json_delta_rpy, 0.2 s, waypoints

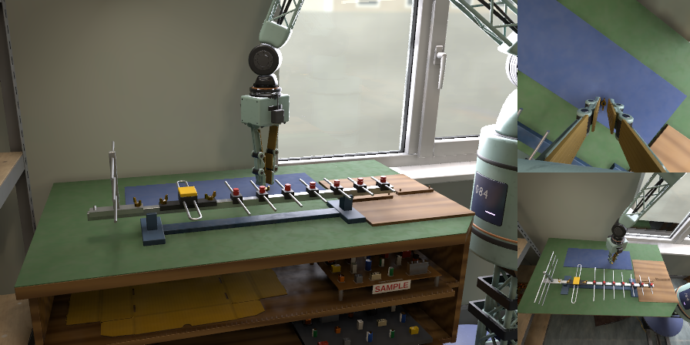R 682 -277 851, 0 0 -100, -88 -47 0, 20. Base. Camera 1041 1078 1293, -23 -93 -29, -97 24 0

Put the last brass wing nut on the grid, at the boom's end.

{"arm": {"position": {"x": 0.8, "y": 0.0, "z": -7.9}, "rotation": {"roll": -0.1, "pitch": -0.3, "yaw": -0.2}}, "base": {"forward": 0.1, "left": 0.1, "turn_left": 0.0}}
